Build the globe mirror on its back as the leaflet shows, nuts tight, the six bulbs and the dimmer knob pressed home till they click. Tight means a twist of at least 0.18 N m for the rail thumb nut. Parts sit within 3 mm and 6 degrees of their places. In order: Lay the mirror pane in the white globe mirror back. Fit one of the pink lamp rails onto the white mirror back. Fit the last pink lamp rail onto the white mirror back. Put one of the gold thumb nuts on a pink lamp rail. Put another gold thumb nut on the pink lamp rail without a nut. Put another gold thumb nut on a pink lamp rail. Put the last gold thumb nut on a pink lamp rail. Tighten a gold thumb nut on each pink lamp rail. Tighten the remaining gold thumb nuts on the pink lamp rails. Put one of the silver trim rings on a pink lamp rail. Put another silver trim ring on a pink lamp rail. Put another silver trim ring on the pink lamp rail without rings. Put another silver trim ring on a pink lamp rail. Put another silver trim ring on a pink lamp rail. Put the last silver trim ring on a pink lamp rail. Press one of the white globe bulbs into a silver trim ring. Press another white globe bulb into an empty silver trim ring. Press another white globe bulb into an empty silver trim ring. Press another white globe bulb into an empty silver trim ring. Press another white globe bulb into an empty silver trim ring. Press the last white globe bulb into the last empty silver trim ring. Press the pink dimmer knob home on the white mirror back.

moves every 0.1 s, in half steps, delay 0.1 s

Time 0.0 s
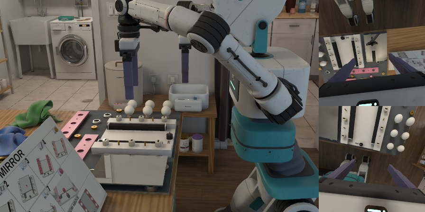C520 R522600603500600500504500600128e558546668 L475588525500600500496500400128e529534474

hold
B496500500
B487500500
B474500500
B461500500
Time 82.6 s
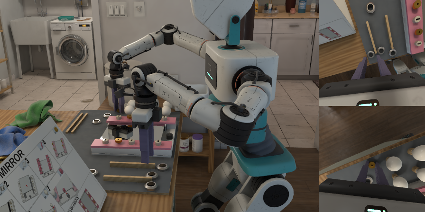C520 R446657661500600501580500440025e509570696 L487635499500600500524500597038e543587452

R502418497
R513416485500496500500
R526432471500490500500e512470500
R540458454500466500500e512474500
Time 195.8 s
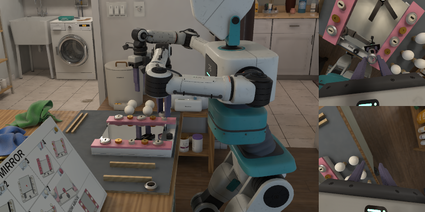C520 R474635676500600500563500578054e536581715 L500639603500600499443501582041e497581526

L501520547
L498522520
L498516503
L500510500
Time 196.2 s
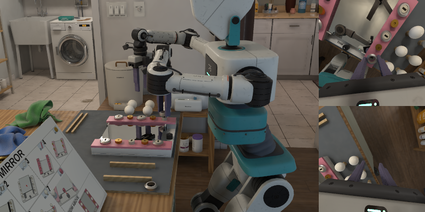C520 R474635676500600500563500578054e536581715 L501643612500600500443500582041e498583537

hold
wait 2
L500502500
L500504500
L500508500
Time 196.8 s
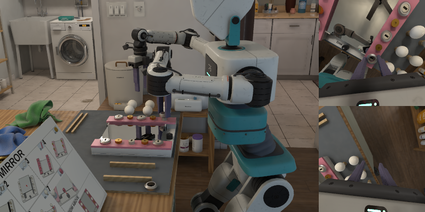C520 R474635676500600500563500578054e536581715 L501644612500600500443500582041e497584537

L500508500
L500510500
L500510500
L500510500
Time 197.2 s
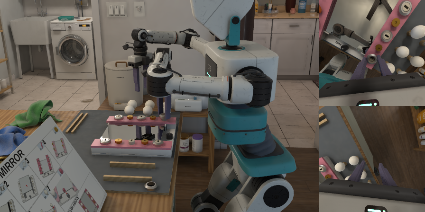C520 R474635676500600500563500578054e536581715 L501646612500600500443500582041e497585537

L500508500
L500508500
L500510500
L500508500
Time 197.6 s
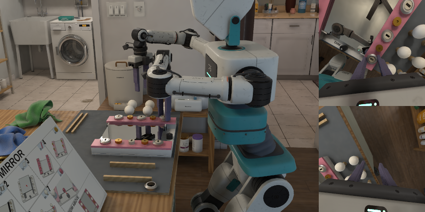C520 R474635676500600500563500578054e536581715 L501648612500600500443500582041e497586537

hold
hold
L500500500500500500513
hold
hold
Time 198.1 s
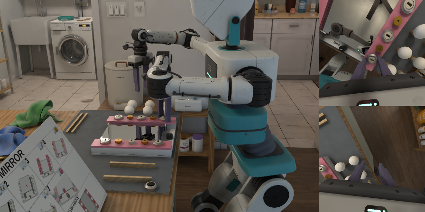C520 R474635676500600500563500578054e536581715 L501649612500600500443500582041e497586537

hold
hold
hold
L500484500
L499470497500500500503
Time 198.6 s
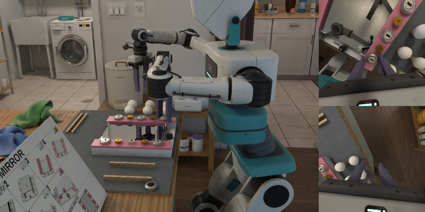C520 R474635676500600500563500578054e536581715 L501649612500600500443500582054e497586537

L497464477
L496468451500498500500
L492478422501492498500e493488420
L489490399498486499500
